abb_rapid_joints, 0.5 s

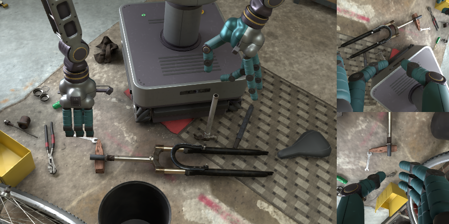R joints 43 84 -7 87 19 -13 -56, 465 -497 270, 13 -5 -99, 98 -13 13, 40, tips 0 -37 232, 37 31 234, 0 31 234, -37 31 234. L joints -42 99 -46 117 123 56 -33, 445 28 466, 0 -32 -95, -56 -78 27, 38, tips 0 40 231, 37 -157 213, 0 -27 232, -37 -161 209. Torso joints 19. Camera 1372 -420 1402, -62 18 -76, 20 98 7
T_ROB_R: MoveAbsJ [43.5,83.5,-7.1,87.2,19.3,-12.6,-56.2], vmax, fine, tool0;
T_ROB_R: g_MoveTo 40.1;
T_ROB_R: Set_thumb [0.0,-37.5,231.6];
T_ROB_R: Set_index [36.8,31.0,233.9];
T_ROB_R: Set_middle [0.0,30.9,234.0];
T_ROB_R: Set_ring [-36.8,31.4,234.3];
T_ROB_L: MoveAbsJ [-41.6,99.0,-46.0,117.3,122.7,56.2,-33.3], vmax, fine, tool0;
T_ROB_L: g_MoveTo 38.3;
T_ROB_L: Set_thumb [0.0,39.9,230.8];
T_ROB_L: Set_index [36.8,-157.5,212.6];
T_ROB_L: Set_middle [0.0,-26.6,232.3];
T_ROB_L: Set_ring [-36.8,-161.4,208.9];
Set_torso [19.3];

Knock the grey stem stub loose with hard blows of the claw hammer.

T_ROB_R: MoveAbsJ [43.4,83.7,-7.2,86.9,19.3,-12.4,-56.2], vmax, fine, tool0;
T_ROB_R: Set_thumb [0.0,-35.7,231.6];
T_ROB_R: Set_index [36.9,32.6,234.7];
T_ROB_R: Set_middle [0.0,32.5,234.8];
T_ROB_R: Set_ring [-36.9,32.8,234.3];
T_ROB_L: MoveAbsJ [-41.1,103.5,-47.1,115.9,124.7,59.7,-55.8], vmax, fine, tool0;
T_ROB_L: g_MoveTo 29.4;
T_ROB_L: Set_thumb [0.0,34.7,230.9];
T_ROB_L: Set_index [36.9,-161.8,208.6];
T_ROB_L: Set_middle [0.0,-26.5,233.2];
T_ROB_L: Set_ring [-36.9,-159.9,210.1];
Set_torso [20.7];
